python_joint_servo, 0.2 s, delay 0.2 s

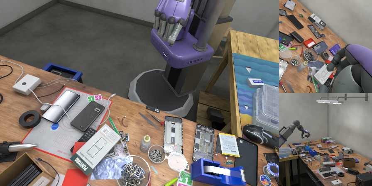R joints -51 130 93 -3 -93 5, 397 431 343, 0 0 -100, 71 70 0, 14, tips 17 25 104, 17 71 105, 6 37 87, -8 31 78, -18 32 70. Torso joints 426. Camera 661 742 601, -32 -54 -78, -90 42 8
arm.servo_j([-0.884, 2.268, 0.093, -0.059, -1.623, 0.081])
arm.gripper.move(0.014)
arm.move_thumb(0.017, 0.025, 0.104)
arm.move_index(0.017, 0.071, 0.105)
arm.move_middle(0.006, 0.037, 0.087)
arm.move_ring(-0.008, 0.031, 0.078)
arm.move_little(-0.018, 0.032, 0.070)
torso.move(0.426)

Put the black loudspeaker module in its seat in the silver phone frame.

arm.servo_j([-0.883, 2.275, 0.097, -0.059, -1.630, 0.081])
arm.move_thumb(0.017, 0.024, 0.104)
arm.move_ring(-0.008, 0.032, 0.078)
arm.move_little(-0.018, 0.033, 0.071)
torso.move(0.395)
